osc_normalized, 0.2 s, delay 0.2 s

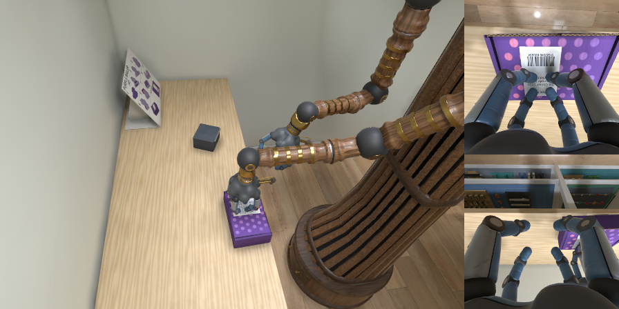R 534 -133 153, 39 1 -92, 64 72 28, 69, tips 0 -44 179, 45 0 179, 0 45 179, -45 0 179. L 688 47 89, 1 0 -100, -74 67 -1, 32, tips 0 25 179, 25 -1 178, -1 -27 180, -25 0 180. Base. Camera 873 691 1107, -13 -67 -73, -99 15 5

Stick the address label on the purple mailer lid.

[-0.001, -0.091, 0.014, 0.006, 0.109, -0.005, 0.29, 0.000, 0.000, 0.000, 0.000, 0.000, 0.000, 0.000, 0.000, 0.000, 0.000, 0.000, 0.000, -0.012, -0.001, -0.001, 0.000, 0.000, 0.000, 0.68, 0.000, 0.000, 0.000, 0.000, 0.000, 0.000, 0.007, 0.008, -0.001, -0.003, -0.008, -0.002, 0.000, 0.000, 0.000]
